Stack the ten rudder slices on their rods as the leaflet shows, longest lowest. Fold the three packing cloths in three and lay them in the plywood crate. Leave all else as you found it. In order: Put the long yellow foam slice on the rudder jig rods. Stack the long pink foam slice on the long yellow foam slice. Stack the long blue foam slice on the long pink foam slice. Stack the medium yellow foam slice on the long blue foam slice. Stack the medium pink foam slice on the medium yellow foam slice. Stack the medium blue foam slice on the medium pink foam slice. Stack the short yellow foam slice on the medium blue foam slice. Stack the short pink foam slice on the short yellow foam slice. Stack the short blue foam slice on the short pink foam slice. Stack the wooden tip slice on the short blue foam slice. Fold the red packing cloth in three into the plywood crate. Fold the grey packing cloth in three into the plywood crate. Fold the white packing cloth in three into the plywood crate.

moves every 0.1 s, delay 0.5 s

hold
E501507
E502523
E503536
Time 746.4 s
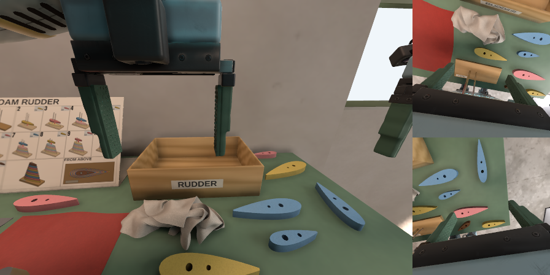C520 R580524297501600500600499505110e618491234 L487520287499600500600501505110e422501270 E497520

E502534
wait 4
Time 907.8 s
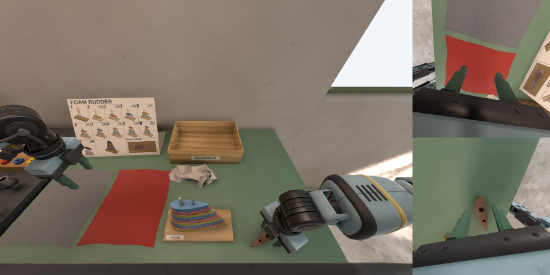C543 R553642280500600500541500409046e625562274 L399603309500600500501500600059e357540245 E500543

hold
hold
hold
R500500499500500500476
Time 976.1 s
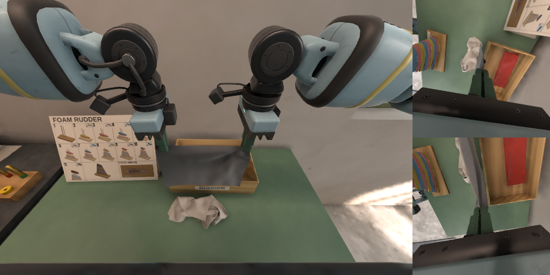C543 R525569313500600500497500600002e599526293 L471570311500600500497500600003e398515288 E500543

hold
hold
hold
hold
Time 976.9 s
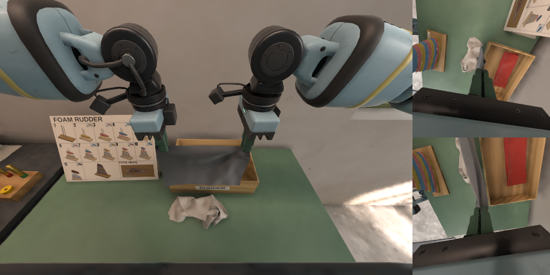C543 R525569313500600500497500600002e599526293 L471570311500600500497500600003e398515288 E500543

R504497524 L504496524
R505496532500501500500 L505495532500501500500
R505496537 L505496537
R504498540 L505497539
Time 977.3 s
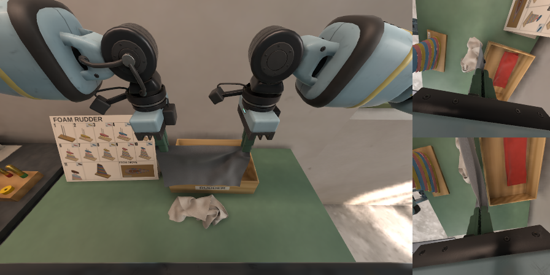C543 R526569314500600500497500600002e599526294 L472569312500600500497500600003e398515288 E500543

R504500541501500500500e486499506 L504499540
R503501541 L504501540
R503502541 L503503540e522505509
R502505541 L502505540501501500500e524503508
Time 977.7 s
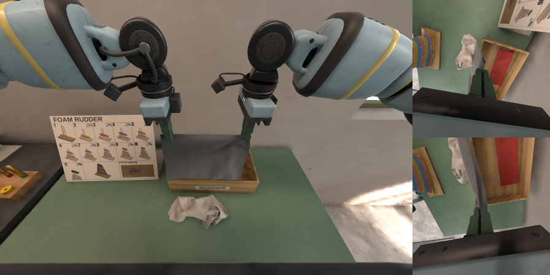C543 R527567326500600499498501600002e596527295 L473568324500600499498501600003e404517292 E500543

R501510540 L501510539e524508509
R501515538 L501516537
R501522535 L501522534
R500525532502500500500 L501525531
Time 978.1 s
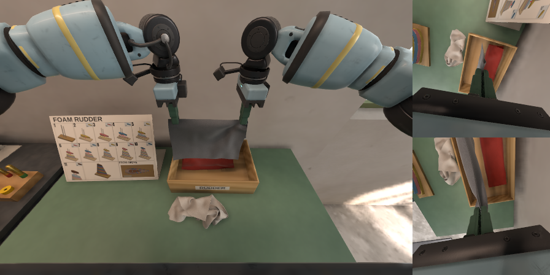C543 R529568344500600499498501600002e589528298 L475568341500600499498501600003e413519296 E500543

R499531527 L500530527
R499532524 L500533523
R499532519 L500533518
R499530513 L500530513
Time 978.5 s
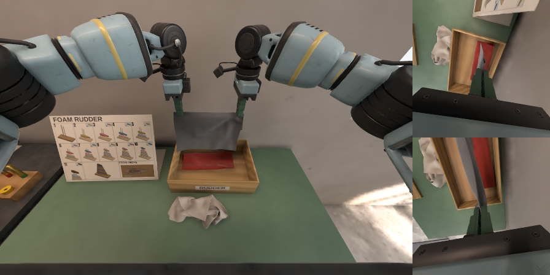C543 R530574360500600499498501600002e578531302 L476574357500600499499501600003e424524300 E500543

R500523507 L500523507
R500515503e497504500 L500515502
R500507501 L500507500
hold
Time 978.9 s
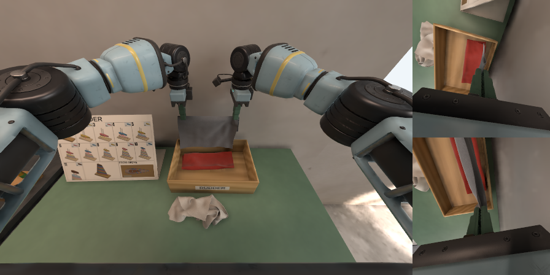C543 R530587370500600499498501600002e569539304 L476588367500600499499501600003e433533303 E500543

hold
hold
hold
hold
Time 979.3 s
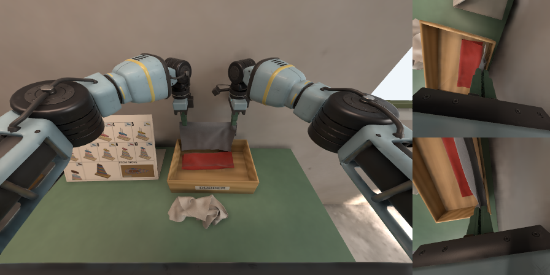C543 R530594372500600500498500600002e567542305 L476595369500600500499500600003e434537304 E500543

hold
hold
hold
hold
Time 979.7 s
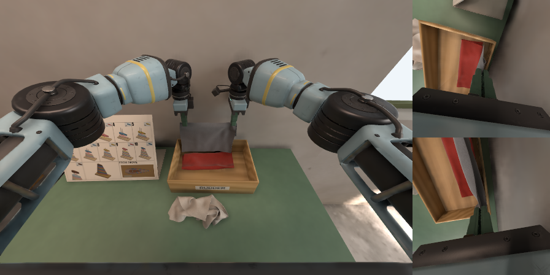C543 R530595372500600500498500600002e567542305 L476595369500600500499500600003e435538304 E500543

hold
R500503499 L500503500
R500507498 L500507499
R500511495 L500512496
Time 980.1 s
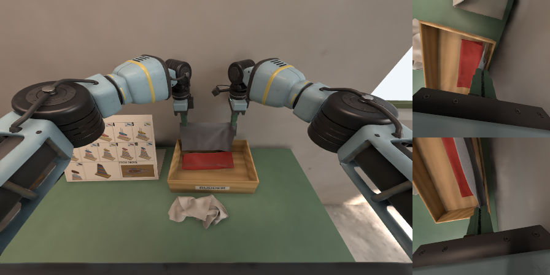C543 R530595372500600500498500600002e567542305 L476595369500600500499500600003e435538304 E500543

R500513491 L499514493
R500514487 L499515489
R499514485 L500515486
R500514485 L500514485
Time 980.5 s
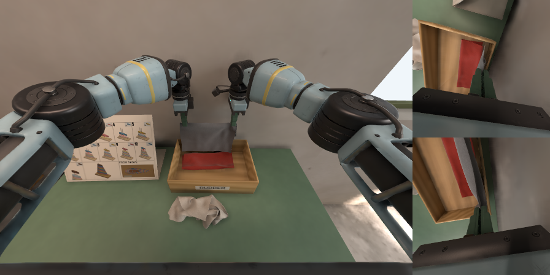C543 R530596372500600500498500600002e568543305 L476597369500600500499500600003e434538304 E500543

R500514485 L499514485
R500514485 L499514485
R500514485 L500515485
R500514485 L500514485
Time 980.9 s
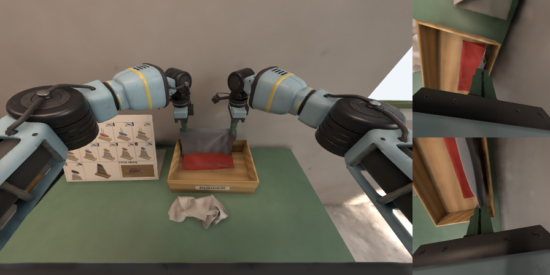C543 R529602367500600500498500600002e574545304 L475603364500600500499500600003e428540304 E500543

R500515485 L500514486
R500515485499500500500 L500515485
R500514485e509503498 L500515485
R500514486 L500514485
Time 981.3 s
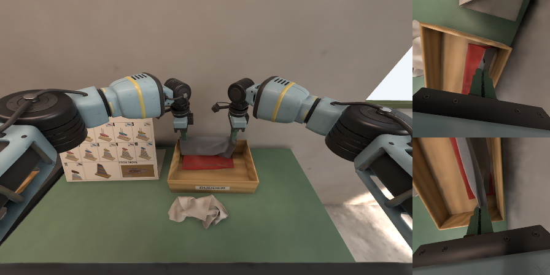C543 R529608360500600500498500600002e581548303 L475609358500600500499500600003e422541303 E500543

R500514486 L499514486
R500513486 L500513487e495500499
R500511488 L500512488e497500499
R500508492 L500508491
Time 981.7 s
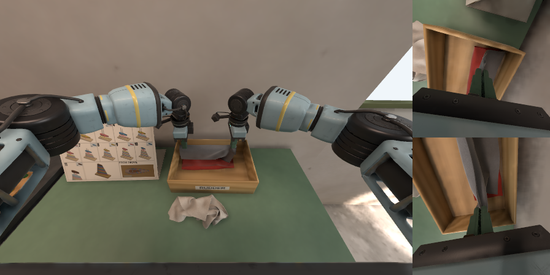C543 R529614354500600500498500600002e585551302 L475615351500600500499500600003e418543302 E500543

R500505495 L499506494
R500504497
hold
hold
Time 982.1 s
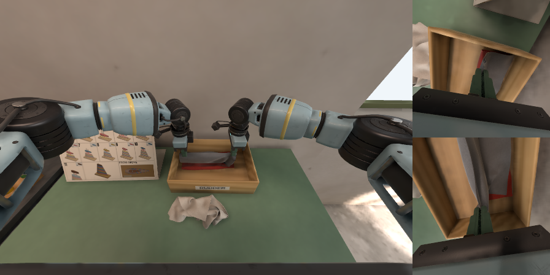C543 R529620348500600500498500600002e588553301 L475621346500600500499500600003e415544302 E500543

L501500500500499501500
hold
L500500500500500500500
hold
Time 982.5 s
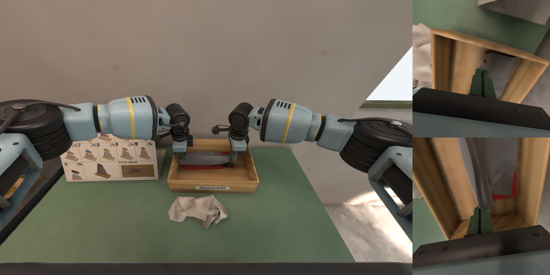C543 R529621347500600500498500600002e589554300 L475622344500600500499500600003e415545302 E500543

hold
hold
R500497500499500500500 L501497500499500500500
R501493500497500500500 L501493501497500500500
R501488501495500500500 L502488502495500500500
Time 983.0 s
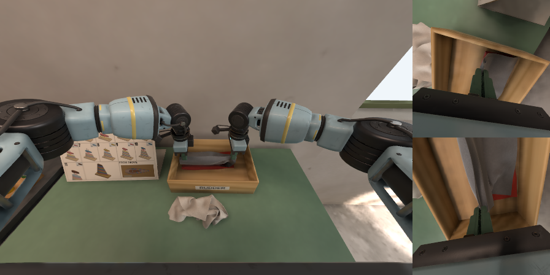C543 R529621347500600500498500600002e589554300 L475622344500600500498500600003e415545302 E500543

R502485501493500500500 L502486502492500500500
R502483501491500500500 L503483502491500500500
R502484501490500500500 L503483501490500500500
R502487500489500499500 L503487500490500500500
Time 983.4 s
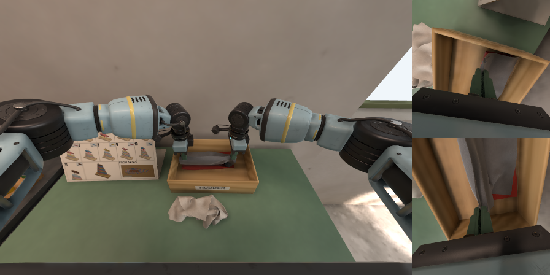C543 R529620347500600498498502600002e589553301 L475621344500600498498502600003e416545302 E500543

R502492498489500499500 L503492499489500500500
R502499496489500499500 L502499497489500500500
R501503495489500500500 L501503495489500500500
R501505495490500500500 L501506495490500500500
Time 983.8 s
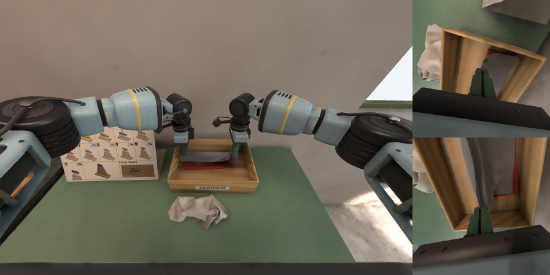C543 R530613347500599485498515599002e585551302 L476614345500599485498515599003e420544303 E500543

R501505496492500500500 L501505496491500500500
R500504497494500500500 L501505496493500500500
R500503498496500499500 L500503497496500500500
R500501499498500499500
